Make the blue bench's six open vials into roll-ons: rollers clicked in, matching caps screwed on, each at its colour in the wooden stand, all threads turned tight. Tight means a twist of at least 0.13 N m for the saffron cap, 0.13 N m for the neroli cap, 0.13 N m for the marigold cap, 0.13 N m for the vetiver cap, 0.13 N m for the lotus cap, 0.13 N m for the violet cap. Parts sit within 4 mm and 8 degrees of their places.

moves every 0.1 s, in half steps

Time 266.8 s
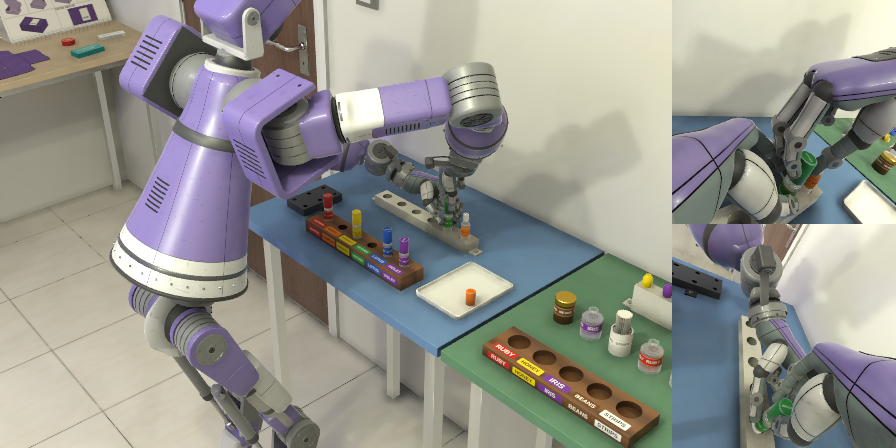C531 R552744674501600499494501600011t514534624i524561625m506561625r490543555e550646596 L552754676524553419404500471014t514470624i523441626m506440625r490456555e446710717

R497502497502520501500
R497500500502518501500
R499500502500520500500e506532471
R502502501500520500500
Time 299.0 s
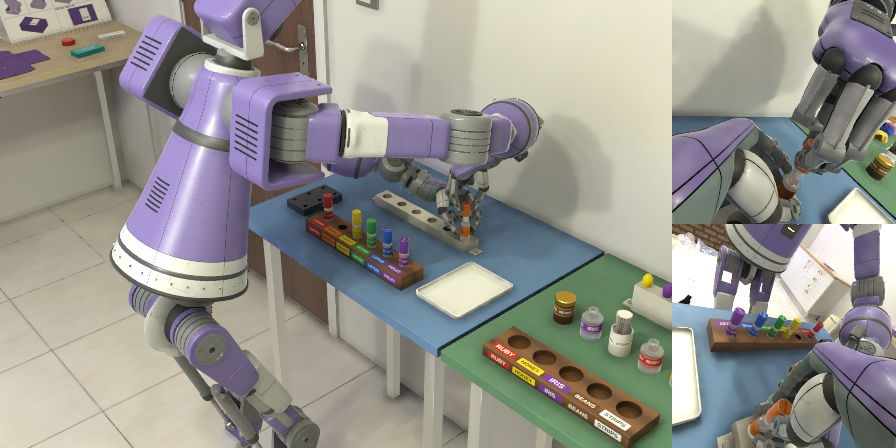C531 R561740665500600500401500514012t515533624i524560625m506560625r490543556e549671606 L560754666524553419404500471022t515473624i524435625m506436625r490460566e455710709

R500512500 Lt500497500i500505500m500505500
R500512500 Lt500497500i500505500m500505500
R500512500 Lt500497500i500505500m500500499
R500512500 Lt500501500m500500499
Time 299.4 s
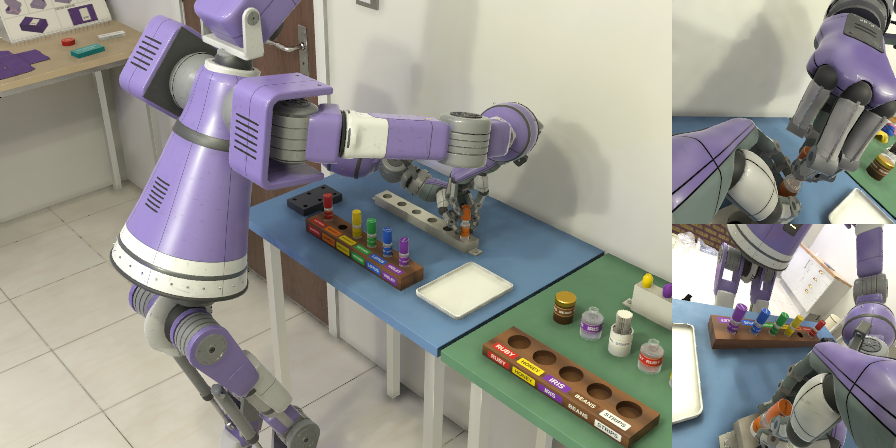C531 R561742665500600500401500514012t515533624i524560625m507560625r490543556e549673607 L561754666524553419404500471017t515471624i524440626m506440626r490460566e455710709

R500512500 Lt500496499i499502499m500504498r500500499
R500512500 Lt500491498i499504498m500506498r500500497
R500512500
R500500500 L500500500r500500497
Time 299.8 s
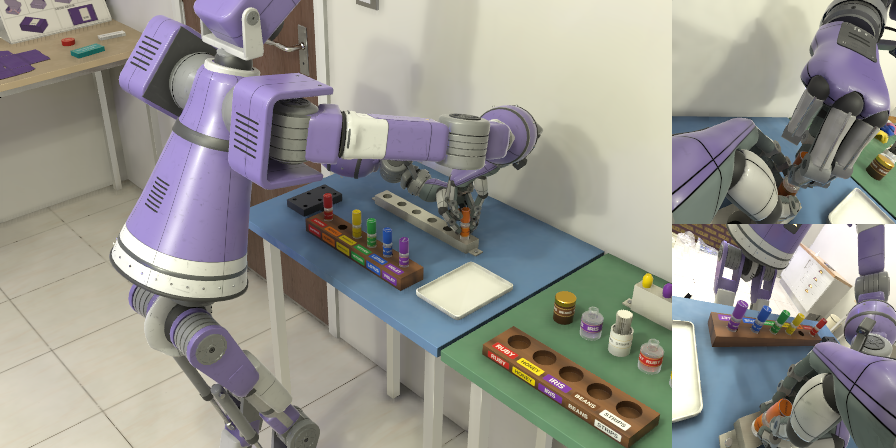C531 R561744665500600500401500514012t515533624i523560625m507560625r490543556e548674608 L560754666524553419404500471015t515470624i524440625m506440625r490460564e455710709

R501498498 Lt501493499r500500497
Lt501493498r500500497
Lr500500497
hold
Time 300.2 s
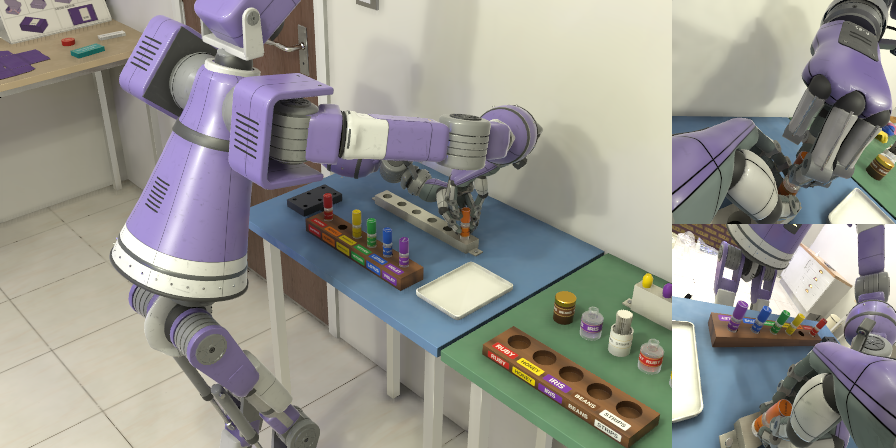C531 R561743665500600500401500514012t515533624i523560625m507560625r490543556e548674607 L560754666524553419404500471015t515470624i524441625m507440625r490460560e455710709

Lr500499497
R501500498500506500500t502521492m499488495
R501500498498526499500t503523492i498488496
R500500500500550497500t503523491m499487494 Lr500499498
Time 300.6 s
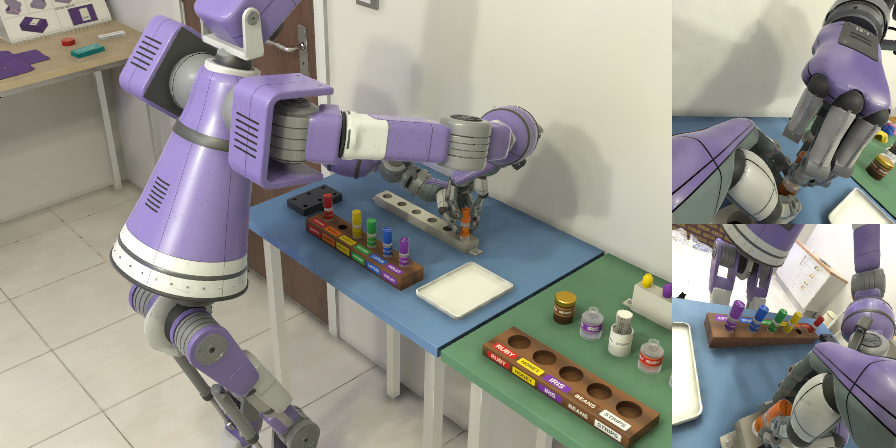C531 R561743665500600500402500521012t514533624i523560625m506560625r490543556e549674605 L561754666524553419404500471015t515470624i524441625m507440625r490459558e455710709

R501502498501578498500e509492417
R501502498503600500500
R501502498502612501500t503521492i498489496m499488495 Lr499499499
R500502497502608501500e495476405 Li499505499m499506498
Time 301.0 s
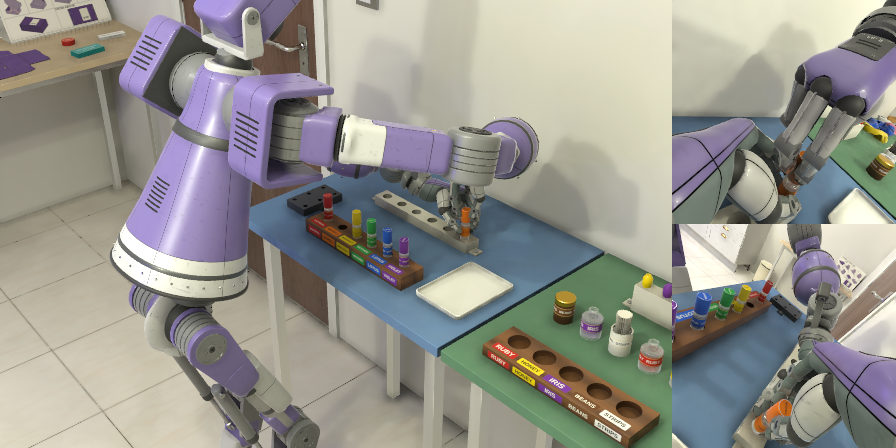C531 R561744665501600499434501575011t514533624i524560625m506560625r490543556e550672587 L561754666524553419404500471015t515470624i524440625m507440625r490458556e455710709

R500502497500594500500 Lt502493499i499504499
R501502498501578498500t503520493i498490496m500490495e497460456 Lt502492498i499505498r500499500
R500502500501570498500 Lt502490498i498506498m500508497
R500502500503564500500
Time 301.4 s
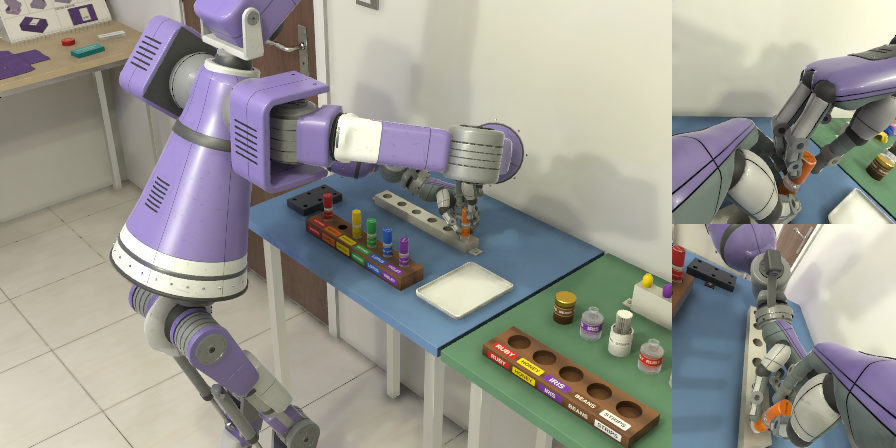C531 R561744664501600499487501599011t515533624i523560625m505559625r490543556e549664577 L561754666524553419404500471015t516469624i524440625m506440626r489457555e455710709

R498502499502556501500t503522492i498489496m500489495e501460498
R498502499502550501500t503523491i498488496 Lt501492498i499506498m500507497
R498502499500552500500 Lt501491497m499508497
R498502499500560500500 Lt501494498i500504498m499506497
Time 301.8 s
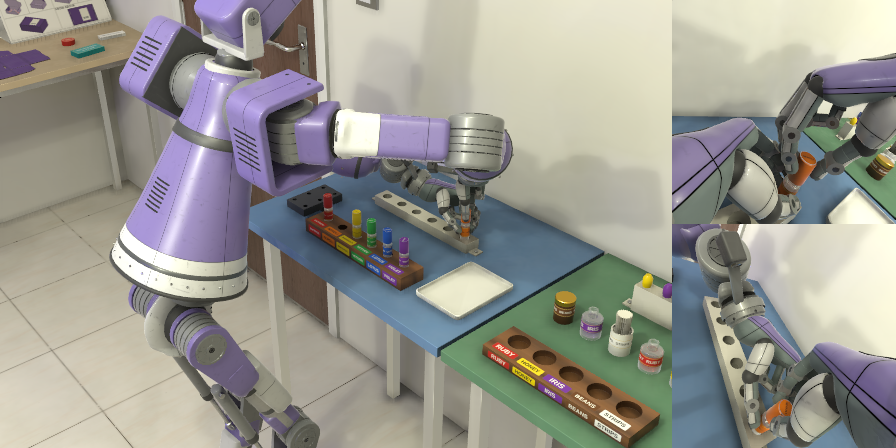C531 R560744664500600500525500597011t515533624i523560625m506559625r490543556e549660575 L560754666524553419404500471015t515470624i523440625m507440625r489457555e455710710

R501502498500574500500 Li500504499m499505498
R503502500500586500500e500534516 Lt501492498m500506498
R504502501500600500500 Lt501493498i499503499m500505498
R502502501500608500500 Lt501492498i499504499
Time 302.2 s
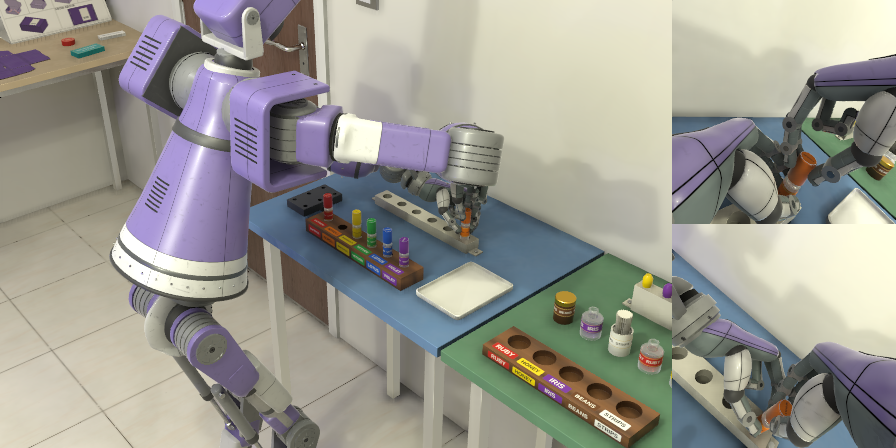C531 R561744664500600500574500567011t515533624i523560625m506560625r490543556e549667578 L561754666524554419404500471015t515470624i524440625m506440626r489457555e455709709

R500502500500612497500e508530582 Lt501493499
R500502500498614499500 Lt501493498m500506497
R502502501498612499500t503522492i498489496 Lt501494499m500506498
R500502500500608500500e492530592 Lt501493498i499505498
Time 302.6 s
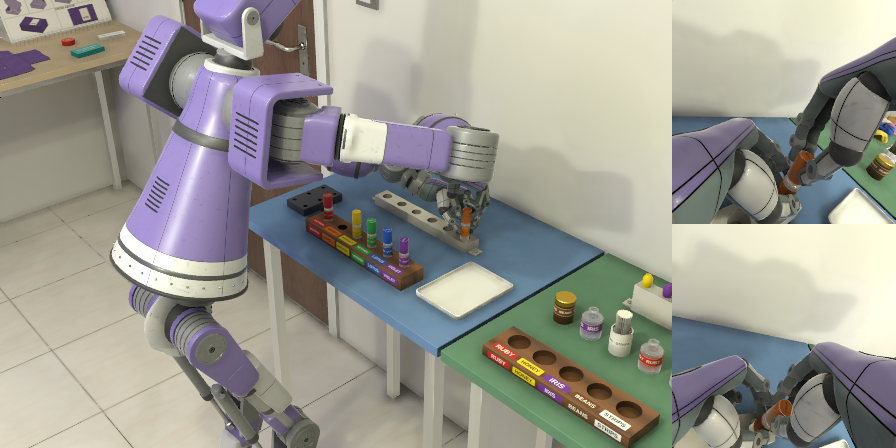C531 R561744665500600501600500495011t514533624i523560625m506560625r490543556e550673594 L561754666524553419404500471015t516470624i524440626m506440625r489457555e455710709

R497502500498600499500 Lt501492498i499506498m499507497
R499500502497582500500 Lt501493498i499505498
R500502500499550502500t503521492 Lt501491498
Lt501494499i499504499m500505498
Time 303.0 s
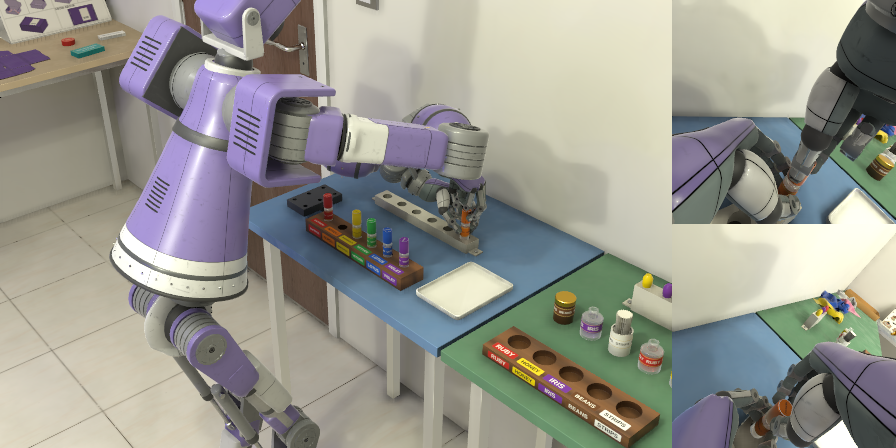C531 R561744665500600500582500442011t514533624i523560625m506559625r490543556e548678607 L561754666524553419404500471014t516470624i524441625m506441625r489457555e455710710

R500500497
Lt501492498m500506498
Rt502516495i499492497m500492497 Lt500493498m500505498
Rt501505499i500497499m500497499
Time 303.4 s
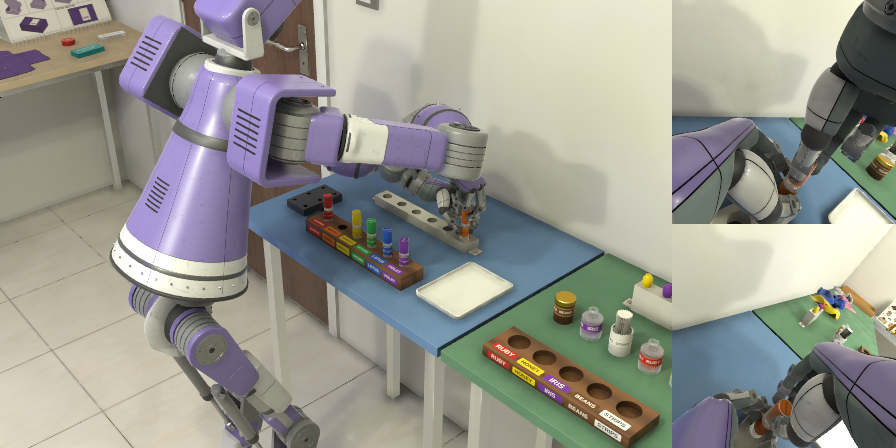C531 R561744665500600500581500441012t514533624i523560625m506560625r490543556e547678607 L561754666524553419404500471015t516470624i524440626m506440625r489457555e455710710

R499500502500498500500t500499500i500501500m500501500
R499500502500494500500t500499500m500501500
R500500500500486500500t500499500i499502500m500502500
R501500498498468499500t500498500i500502500m500502500e506486479
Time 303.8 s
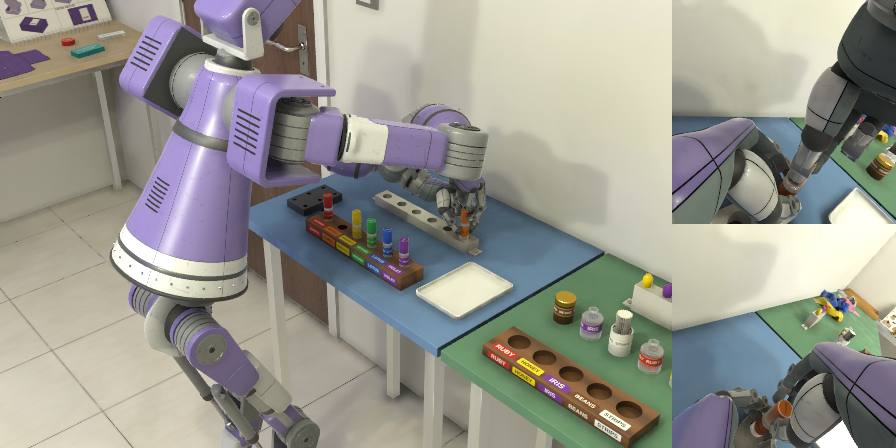C531 R560744665500600500584500445016t514531624i523562625m506561626r490543556e548678606 L560754666524553419404500471015t515470624i524441626m506441625r489457555e455710710

R501500498498448499500t500498500i500503500m500503500
R500500500500424500500t500498499i500502500
R498502499500404500500e511472424
R500500497500392500500m500501500r500499502
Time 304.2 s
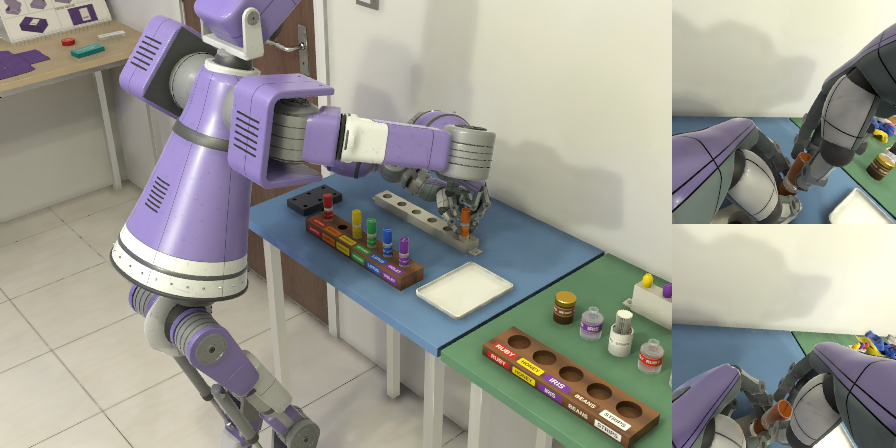C531 R561744665501600500600499493021t514528624i523564625m506564626r490543556e550673596 L560754666524553419404500471015t515470624i524441625m506441625r489457555e455710709

R500500497499392502500r500499505
R501500498499392502500t501500501i500501500m500501500r500499506e495470411
R500500500502392501500r500499506
R500498500502392501500r500499505
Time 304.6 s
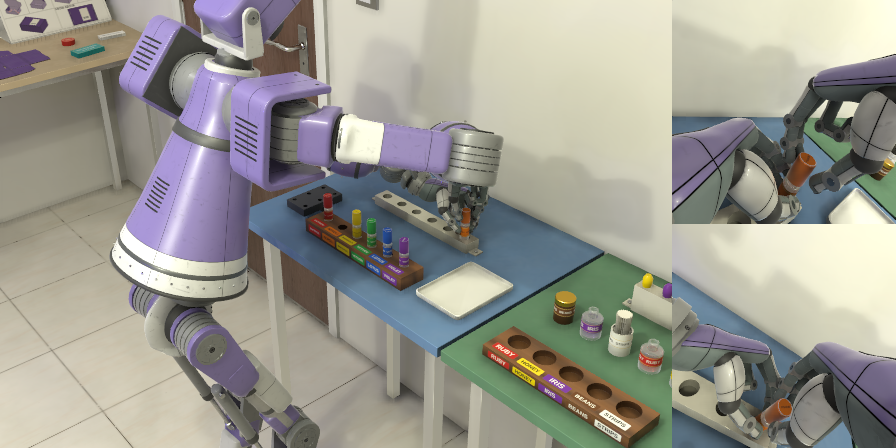C531 R560744664501600499576500565022t515528624i523565625m506565626r490541562e549668578 L561754666524553419404500471015t515470624i524441625m506441625r489457555e455710709

R498500499500398503500r500499504e497454472
R503498500502418501500
R506496502503440500500
R502500501502452501500e505462522
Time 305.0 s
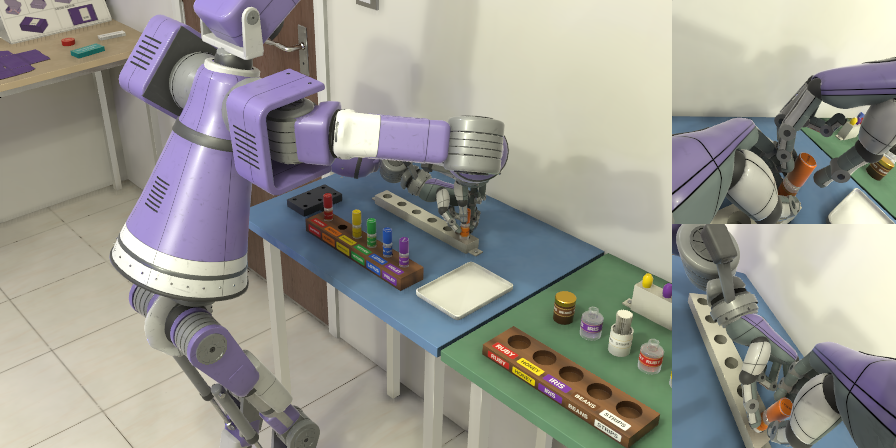C531 R560744664501600499527500596022t515528624i523565625m506565626r490540566e549660576 L561754666524553419404500471015t515471624i524441625m506441625r489457555e455710709

R503498500500456500500e505476519
R504498501500454500500e502512504
R502500501500448500500e498548493
R500500500500440500500e497562495
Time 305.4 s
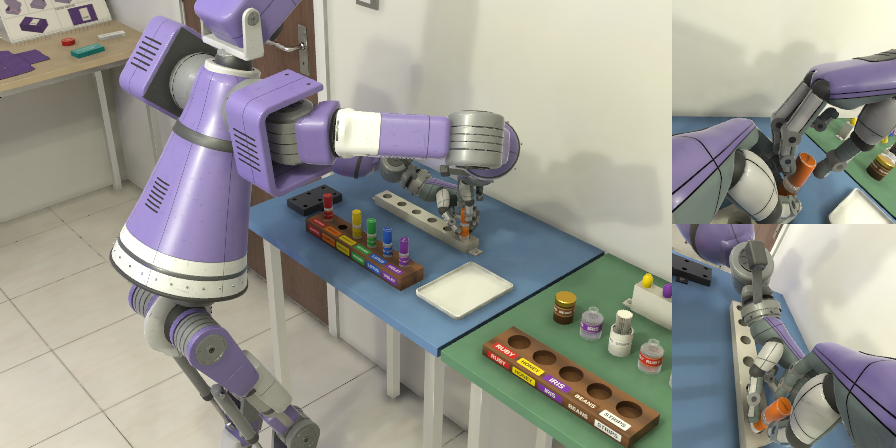C531 R561744664501600500493500600022t515528624i523565625m506565626r490540566e549661577 L560754666524553419404500471015t515471624i524441625m506441625r489457555e455710710

R498500499500438500500e498558509
R500502500499426502500
R500498503500408500500
R500502503500396500500
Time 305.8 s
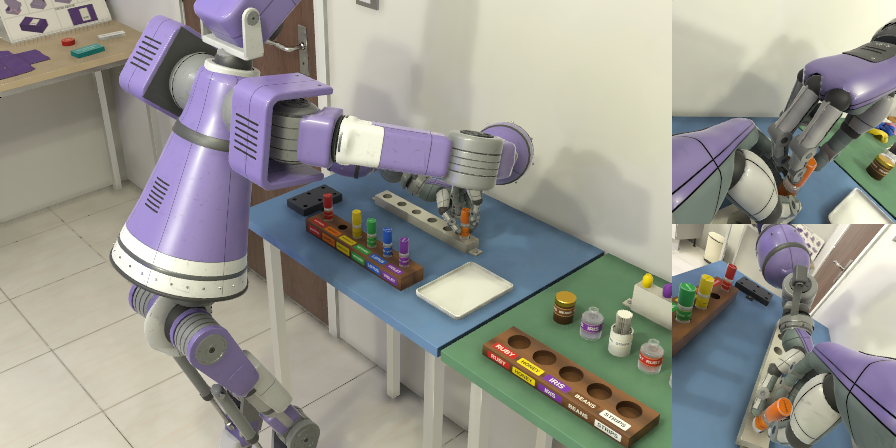C531 R561744664500600500444501583022t515528624i523565625m506565626r490540566e550671583 L561754666524553419404500471015t515471624i524441625m506441625r489457555e455710709

R500502503500390500500e501518607
R499500502500398500500
R502498501498414499500
R501500498498440499500
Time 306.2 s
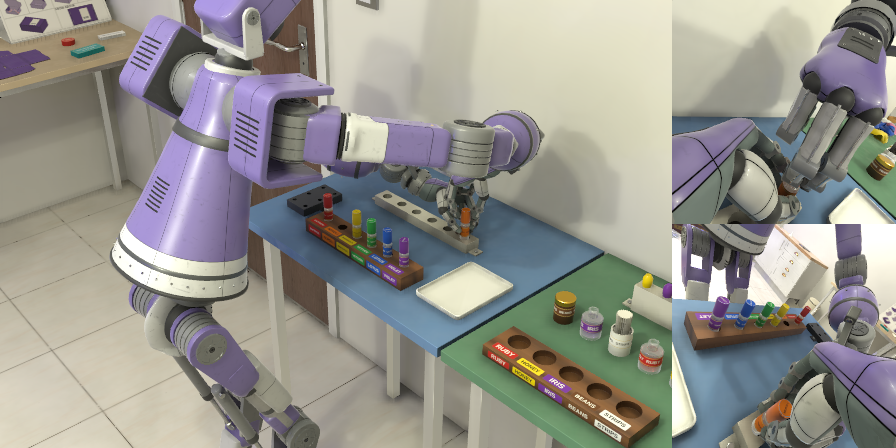C531 R561744665500600501403499526022t515528624i523565625m506565626r490540566e549674603 L561754666524553419404500471015t515471624i524441625m506441625r489457555e455710709

hold
R501500498
hold
R500500500498498499500t500501500m501499500
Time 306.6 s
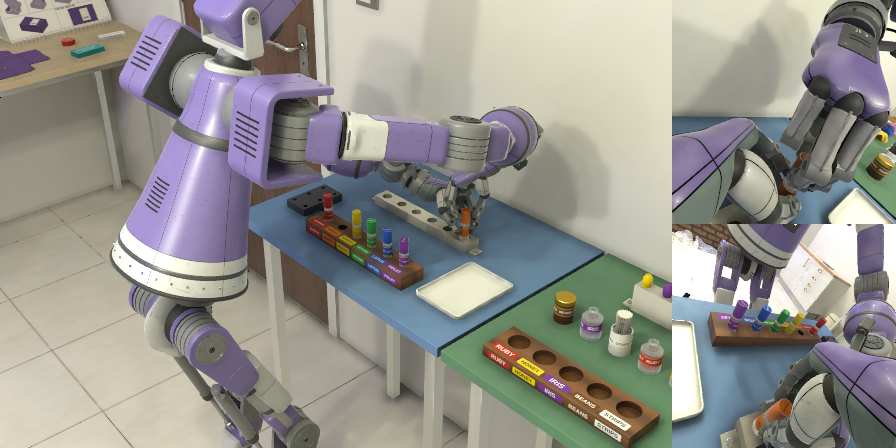C531 R561744665500600501401500515022t515528624i523565625m506565626r490540566e548674607 L561754666524553419404500471015t515471624i524441625m506441625r489457555e455710709

Rt500505500i500496500m501494500
hold
Rt500505500i500496500
Rt500501500i501500500m499498499
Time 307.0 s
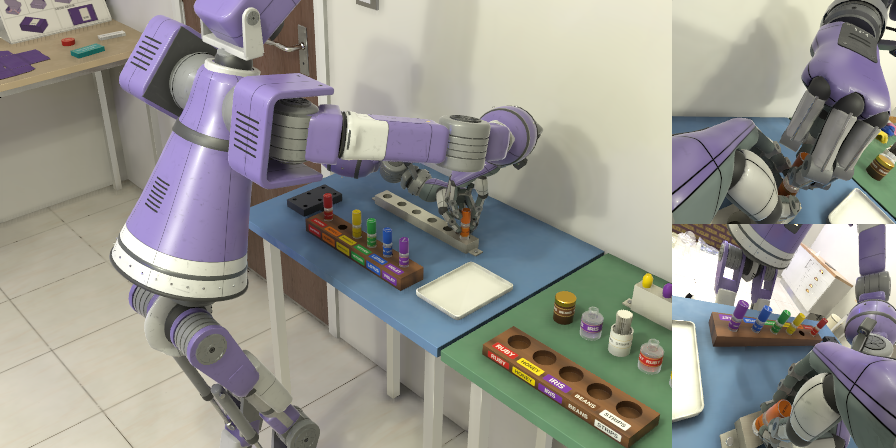C531 R561744665500600500401500514015t515531625i523562625m507562626r490540566e548674607 L561754666524553419404500471015t515470624i524441625m506441625r489457555e455710709

Rt501511497i500496499m499494497r500500499
Rt502520492i499492497m499489495r500500497
Rt502525490i498489496m499487494
Rt501519493i498491497m500489495r500500497
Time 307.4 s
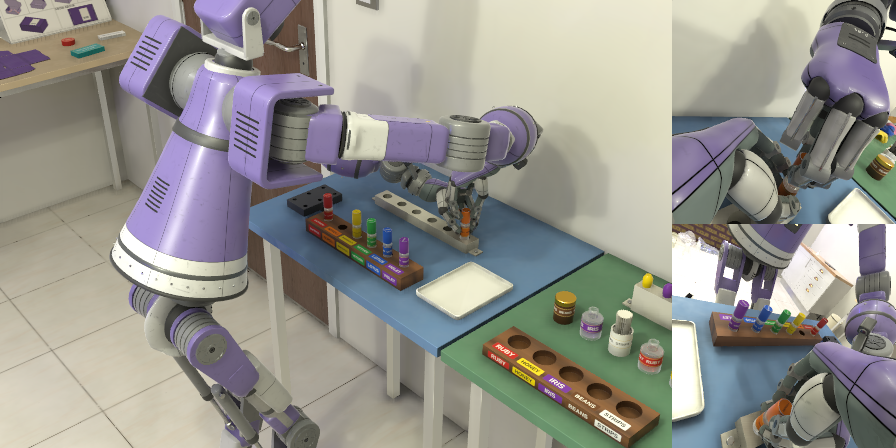C531 R561744665500600500401500514012t516535624i524561625m506561626r490540563e548674607 L561754666524553419404500471015t515470624i524441625m506441625r489457555e455710709

R500500500t501516495r500500497
hold
R500500500500516500500i499492498m499489496r500500497
R502502501500538500500t501517494r500501497e508494462
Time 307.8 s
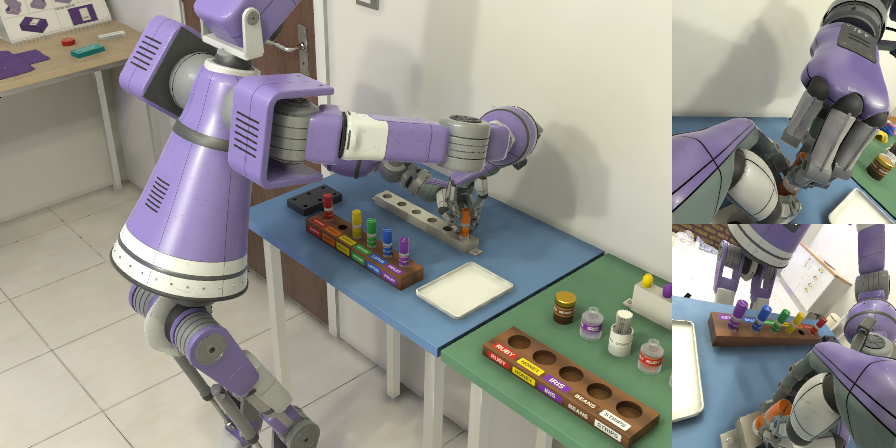C531 R561744665500600500402500518012t515534624i524561625m507561625r490540560e548674606 L561754666524553419404500471015t515470624i524441625m506441625r489457555e455710709

R501502498500566500500
R501502498500590500500t501519493i498492497m500489495r500501498
R501502498501604498500t502520493i498491497m500488495r500501498e502484393
R500502497501612498500t502521492i498490496m499487494
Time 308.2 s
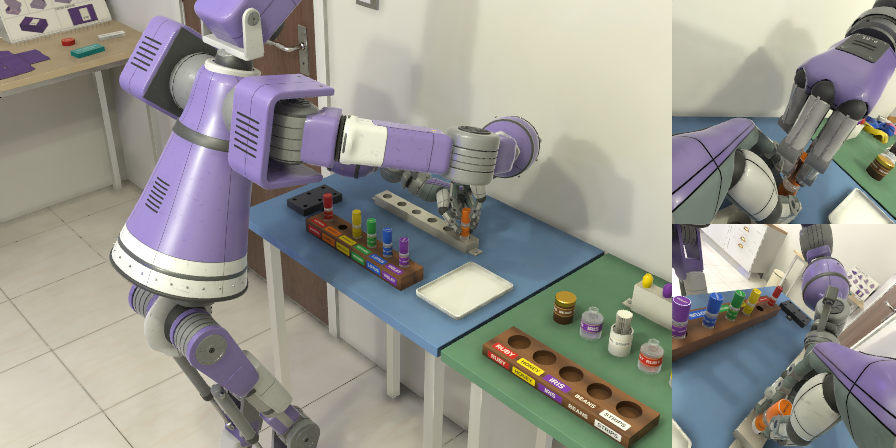C531 R561744665501600499427501568012t515534624i524561625m507561626r490542557e550672590 L561754666524553419404500471015t515470624i524441626m506440625r489457555e455710710

R500502497501602498500r500501499e494468415
R500502497502584501500m499488495r500501499 Lt501492498m499507497
R501502498502572501500t502522492m500488495e497460466 Lt501491498i499505498
R501502498501564498500t502524490i498489496m500487494 Lm500508497
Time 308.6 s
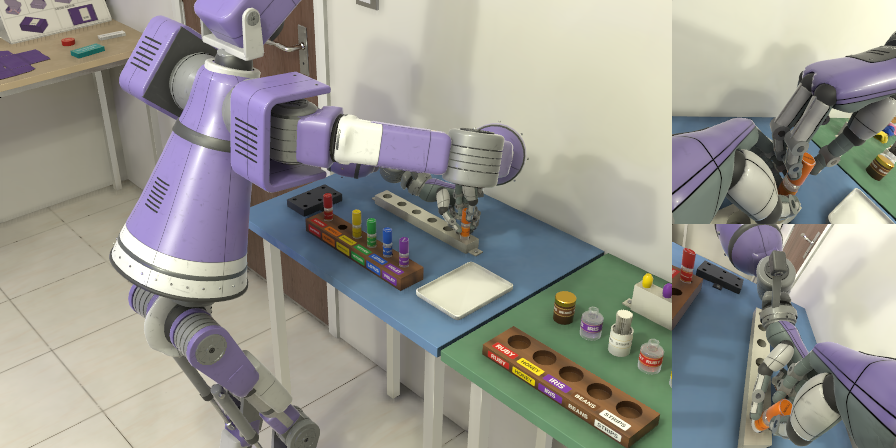C531 R561744664500600499482501598011t515534624i524561625m506560626r490543556e549666577 L561754666524553419404500471014t515469624i524440626m506440625r489457555e455710709

R498502499501558498500
R497502497500554500500e501470498 Li499506498
R498502499499552502500t502523491
R500502500500554500500
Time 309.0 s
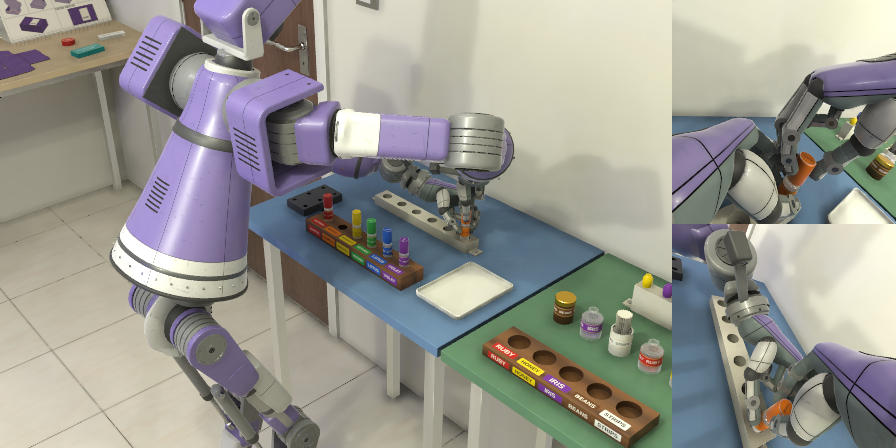C531 R561744664500600499520501598011t515534624i524561625m506560626r490543556e549660576 L560754666524553419404500471014t515470624i524440625m507440625r489457555e455710710

R500502500500568500500t501521492i498490497m500488494 Lt501492498i500504499m499507497
R501502498501582498500t501523491m500487494 Lt501494498i500503499m499506497
R503502500501592498500t501522491e503534525
R502502501501602498500m499487494
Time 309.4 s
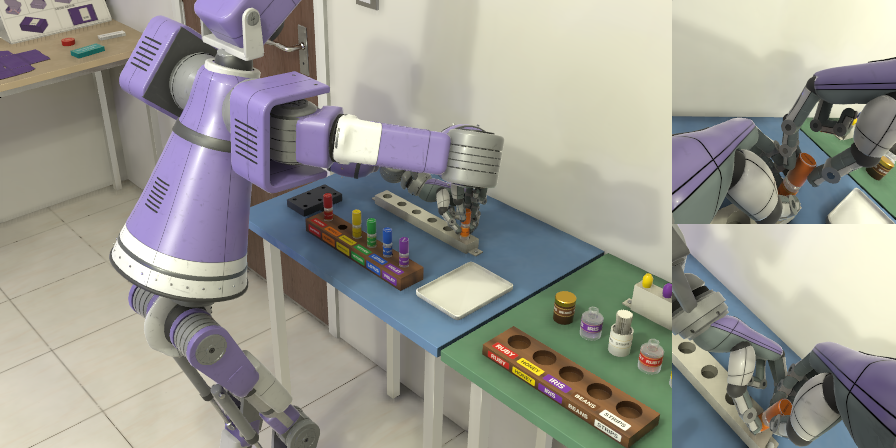C531 R560744664500600500568500573012t515534624i523561625m507561626r490543556e549667576 L561754666524553419404500471015t515470624i524440625m506440625r489457555e455710710

R500502503500608500500t501521492 Lt501493498
R499502502498612499500e505530589 Lt501492498i499504498m500507497
R500502500498612499500 Lt501490498i499505498
R500502500498610499500t502520493i499491497m499488495e494530596 Lm500508497
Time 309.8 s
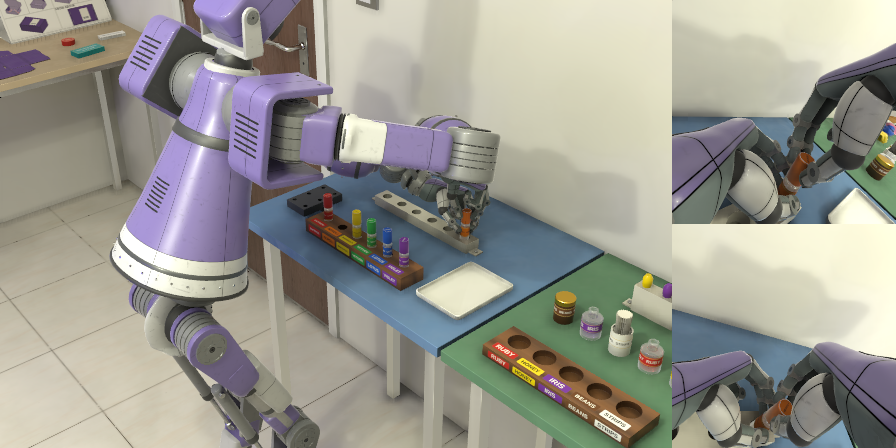C531 R561744664500600500600500505012t515534624i523561625m507561626r490543556e550673592 L561754666524553419404500471014t515470624i524440625m506440625r489457555e455710709

R499502502498604499500
R499502502498594499500
R497502500498568499500t502519493i498492497e488518552 Lt501492498i499504499
R498502499498534499500 Lt500495498i499503499m499506497
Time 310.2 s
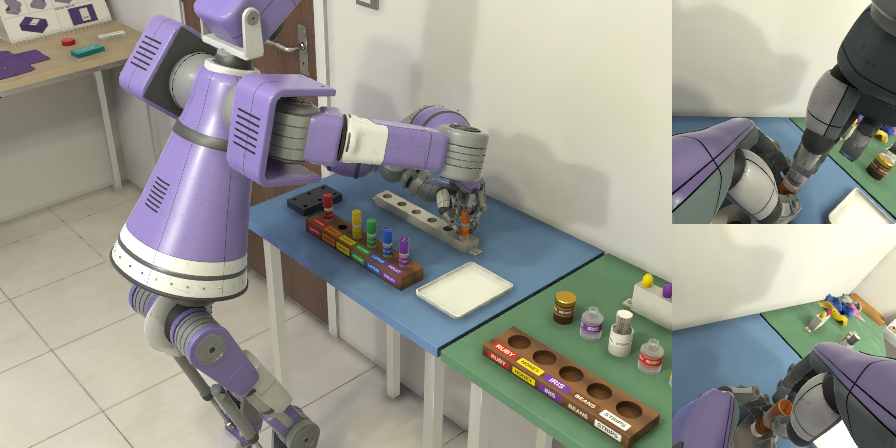C531 R560744665501600500583499444012t514534624i524560625m507561626r490543556e547678607 L561754666524553419404500471014t516470624i524441625m507441625r489457555e455710709

Rt502518494m499489495
Rt502517494i499493497 Lt501493498
Rt502520492i499492497m499488494 Lt501492498
Rt501510497i499496499m500494498 Lt501490498i499504499m500507497
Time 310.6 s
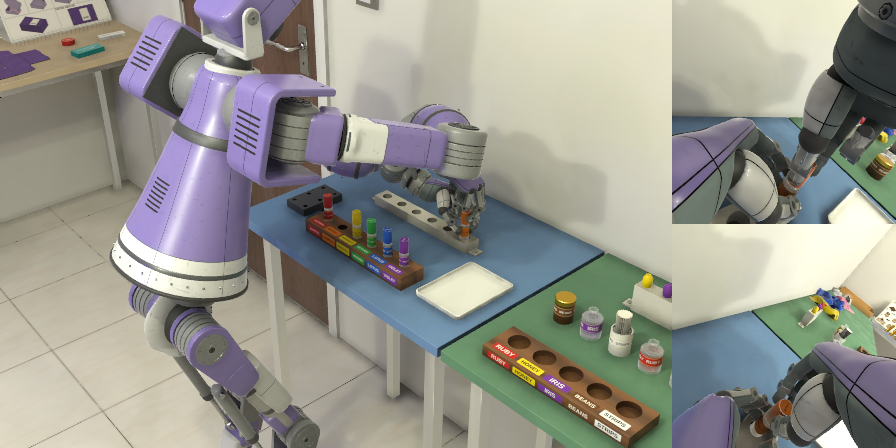C531 R560744665501600499581499441012t515534624i524560625m506560626r490543556e547678608 L561754666524553419404500471015t515471624i524441625m506441625r489457555e455710709

R502500501500498500500t500500501i499500500m501500500 Lt501489498
R502500501500494500500t500499500i500501500m500501500 Lt501491498i500503499
R502500501500490500500t500499500i500502500m500502500 Lt501494499i500502499m499505498
R500500500500478500500t500499499i500502500m500502500
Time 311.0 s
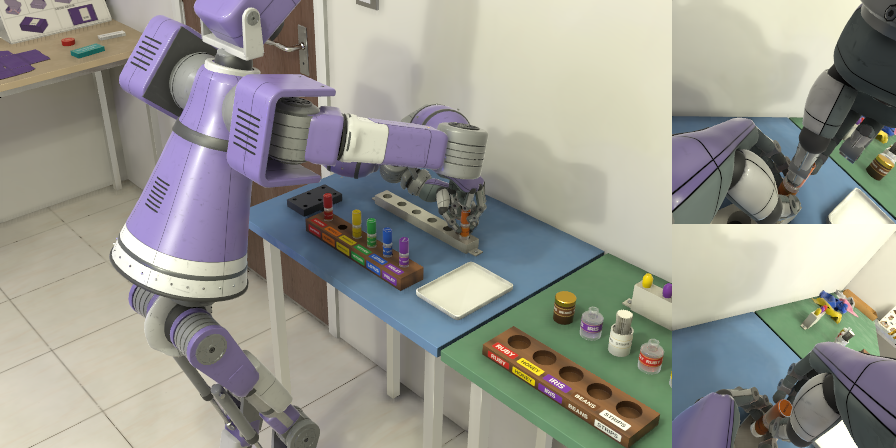C531 R560744665501600499583499444016t514531624i524562625m506562626r490543556e547678607 L561754666524553419404500471015t516470624i524441625m506441625r489457555e455710709

R501500498500460500500t500498500i500503500m500503500
R501500498499436502500t500498500i500502500 Lt500493498m500505498
R501500498499410502500t500498500i500501500m500502500e513472430
R500500497500394500500i500499500
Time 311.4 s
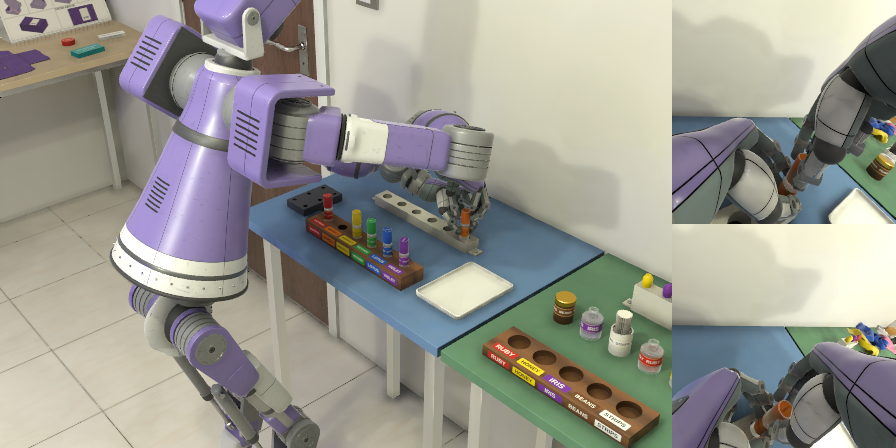C531 R561744665501600499599499484021t514529624i524565625m506565626r490543556e549675598 L561754666524553419404500471015t516470624i524441625m506441625r489457555e455710710

R500500497502390501500e505466406
R498500499500386503500
R500500500500386503500i500501500r500498505
R501500498500390500500m500500499r500497506e492468431
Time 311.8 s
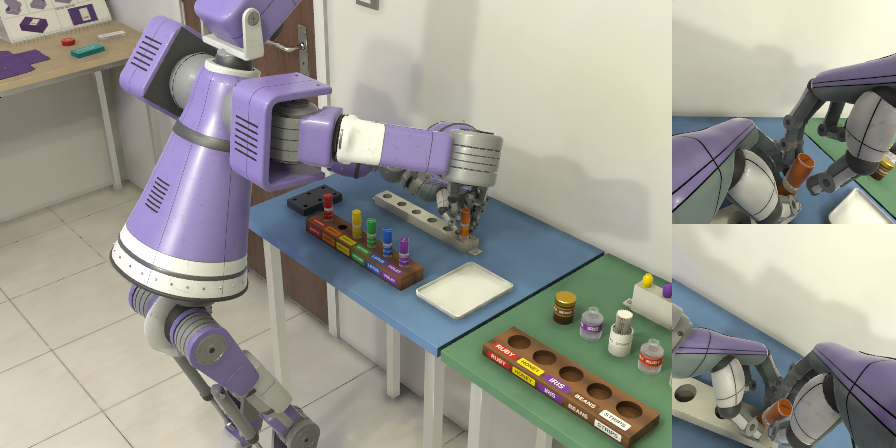C531 R560745664500600499581501559021t514528624i524564625m506565626r490543556e549669580 L561754666524553419404500471015t515471624i524441625m506441625r489457555e455710710

R501500498502402501500r500498506
R500498500500410503500r500499505e500450490
R500498500500428503500r500500503
R503496503502444501500
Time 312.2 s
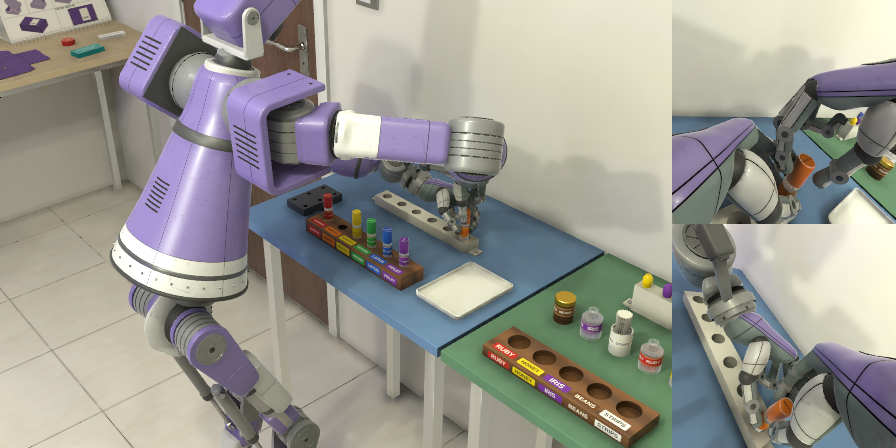C531 R560744664500600499530501596022t514528624i524565625m506565625r490540564e549660576 L561754666524553419404500471015t515471624i524441625m506441625r489457555e455710709

R503500500502454501500
R504498501501456498500e502500510
R504500501500452500500r500500501
R500502500499442502500e498560496
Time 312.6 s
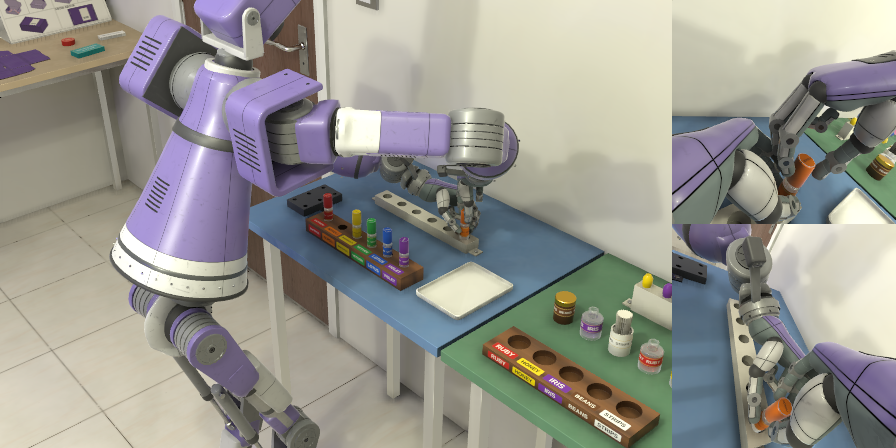C531 R561744664501600499497501600022t514528624i524565625m506565625r490540564e550659578 L560754666524553419404500471015t515471624i524441625m506441625r489457555e455710709

R500500500500432500500e496570502
R498500499500422500500
R499500502500408500500
R500500503500398500500
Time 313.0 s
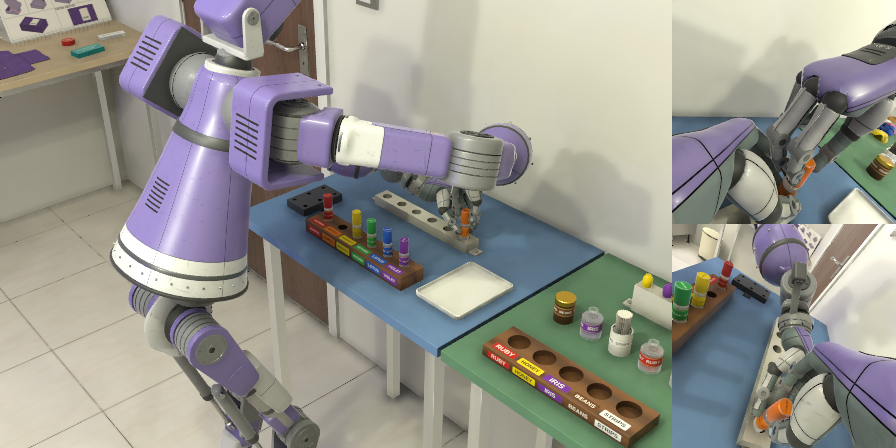C531 R561744664501600499446501584022t514528624i524565625m506565625r490540565e550671583 L561754666524553419404500471015t515471624i524441625m506441625r489457555e455710709

R500500503500402500500r500500501
R500500503500420500500e500506582
R500500500499452502500
hold
